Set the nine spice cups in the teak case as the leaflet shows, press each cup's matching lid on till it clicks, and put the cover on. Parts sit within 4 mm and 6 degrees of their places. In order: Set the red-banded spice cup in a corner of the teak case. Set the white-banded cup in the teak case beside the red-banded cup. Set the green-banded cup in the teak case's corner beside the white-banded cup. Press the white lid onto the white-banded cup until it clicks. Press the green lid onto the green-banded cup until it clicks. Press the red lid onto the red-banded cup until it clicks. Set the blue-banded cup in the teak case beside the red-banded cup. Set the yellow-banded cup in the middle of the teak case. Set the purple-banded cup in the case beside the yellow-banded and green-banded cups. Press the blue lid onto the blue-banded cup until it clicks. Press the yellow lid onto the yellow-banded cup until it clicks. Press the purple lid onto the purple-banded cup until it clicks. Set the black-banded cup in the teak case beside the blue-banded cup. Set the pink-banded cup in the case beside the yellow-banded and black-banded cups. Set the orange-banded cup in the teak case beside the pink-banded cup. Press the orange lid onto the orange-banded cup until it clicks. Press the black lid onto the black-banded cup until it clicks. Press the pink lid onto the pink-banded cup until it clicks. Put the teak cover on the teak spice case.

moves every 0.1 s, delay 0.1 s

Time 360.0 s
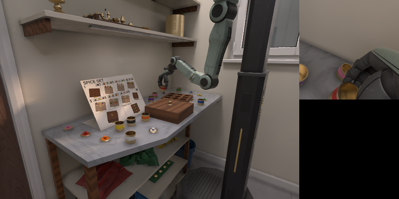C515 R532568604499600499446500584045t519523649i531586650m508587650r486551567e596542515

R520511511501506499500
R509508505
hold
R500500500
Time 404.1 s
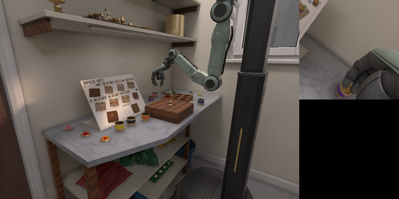C515 R515556566501600501421500561032t520531649i531582650m508581650r487548580e600543507

hold
hold
hold
B495500506
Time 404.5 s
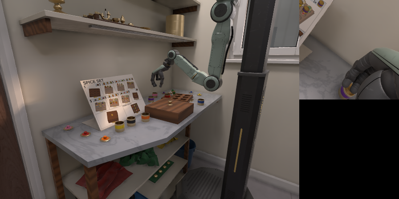C515 R515556565501600500420501560032t520531649i531582650m508581650r487548580e601543507

B487500518
B478499530
B471499540
R502498497 B464499547
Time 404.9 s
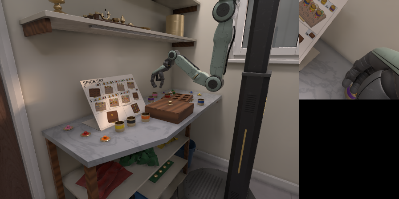C515 R515557557501600499417501556032t520531649i531582650m508581650r487548580e604543502

B460498554
B457498559
R500500500 B457498558
B458498557
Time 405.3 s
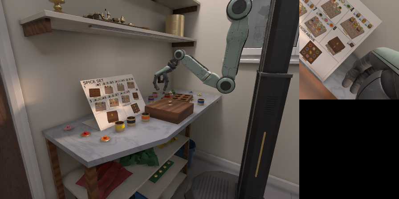C515 R520556528501600500409501542032t520531649i531582650m508581650r487548580e616543490

R500500500 B461498553
B466498545
B474499535
B482499523
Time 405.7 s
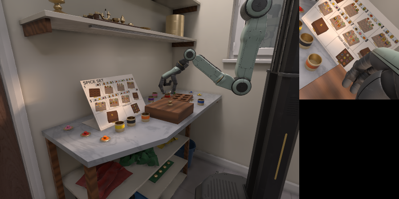C515 R530556502500600500404500526032t520531649i531582650m508581650r487548580e631543479

R498501502 B491500512
B501500506
B513500508
R498501501 B525500515
